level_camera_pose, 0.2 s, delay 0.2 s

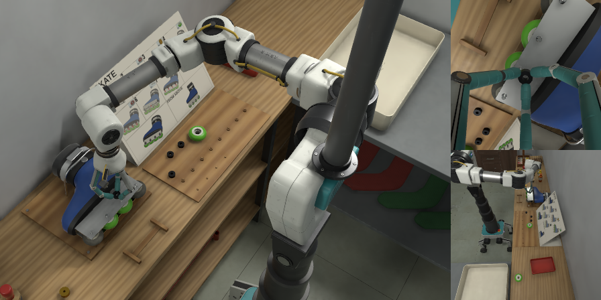R -247 1363 870, -1 100 0, -84 -1 55, 16, tips 0 -15 199, 13 7 199, -13 7 199. Base. Camera 1487, 3 80 60, 100 -4 0
R438841468499600500416499555016t500500500i500500500m500500500 B500500500

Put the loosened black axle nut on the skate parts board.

R455841495500600500488500599001t500512496i489492495m510490495
